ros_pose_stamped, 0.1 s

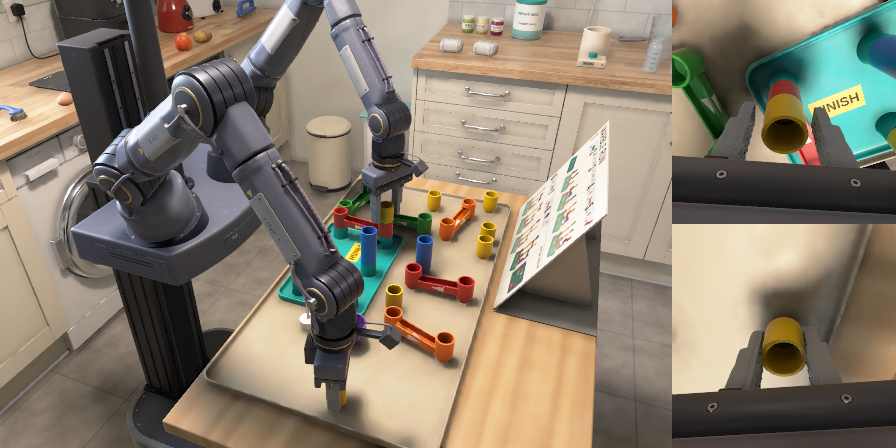R 523 -345 33, -1 0 -100, 26 -97 -1, 33. L 456 111 98, 0 0 -100, -49 -87 0, 49. Base. Camera 772 -901 761, -33 77 -55, 92 39 -2
right_pose: {position: {x: 0.5231, y: -0.3450, z: 0.0334}, orientation: {x: -0.991, y: -0.130, z: 0.003, w: 0.003}}
right_gripper: {position: 0.0326}
left_pose: {position: {x: 0.4560, y: 0.1109, z: 0.0984}, orientation: {x: 0.968, y: -0.251, z: -0.002, w: 0.002}}
left_gripper: {position: 0.0493}
base: {forward: 0.0000, left: 0.0000, turn_left: 0.000}

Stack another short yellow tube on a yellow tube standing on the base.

right_pose: {position: {x: 0.5230, y: -0.3444, z: 0.0344}, orientation: {x: -0.991, y: -0.131, z: 0.002, w: 0.002}}
right_gripper: {position: 0.0004}
left_pose: {position: {x: 0.4560, y: 0.1107, z: 0.0997}, orientation: {x: 0.968, y: -0.251, z: -0.003, w: 0.002}}
base: {forward: 0.0000, left: 0.0002, turn_left: 0.000}
